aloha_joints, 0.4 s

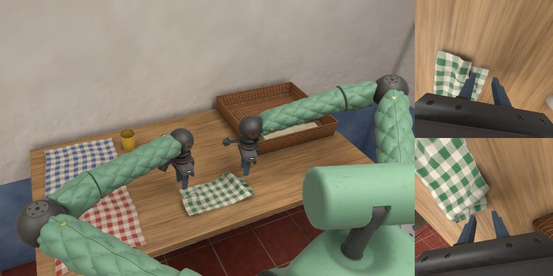R joints 113 47 -118 122 -83 73 1, 647 -177 63, -1 0 -100, 94 -35 0, 34. L joints 92 38 -94 113 90 -87 -15, 698 79 59, 0 0 -100, 100 2 0, 36. Torso joints 536. Base. Camera -130 466 1019, 67 -40 -63, -48 -87 4
[1.610, 0.671, -1.641, 1.967, 1.575, -1.512, -0.260, 0.33, 1.966, 0.814, -2.059, 2.126, -1.443, 1.270, 0.016, 0.31, 0.536, 0.000, 0.000, 0.000]

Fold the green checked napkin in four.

[1.606, 0.669, -1.641, 1.964, 1.571, -1.509, -0.311, 0.33, 1.959, 0.799, -2.060, 2.122, -1.446, 1.261, 0.097, 0.30, 0.536, 0.000, 0.000, 0.000]
